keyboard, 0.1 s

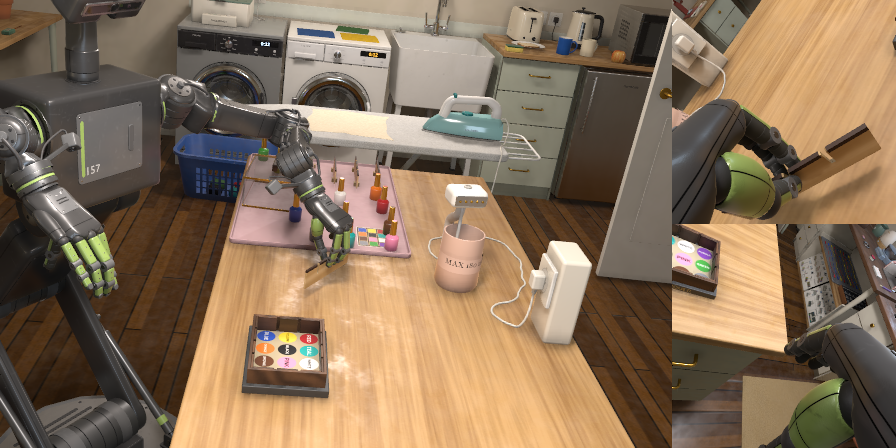R -332 569 984, 0 100 0, 91 0 -42, 96, tips 15 -12 123, 21 106 124, 4 106 125, -13 107 122, -28 104 102. L 62 718 1401, 7 100 -5, -84 9 54, 0, tips 15 -39 124, 24 -53 126, 6 -53 125, -10 -42 56, -22 -42 51. Base. Camera 1626, 4 41 91, 99 -11 0

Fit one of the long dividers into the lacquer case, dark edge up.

L> a1 r6 s1
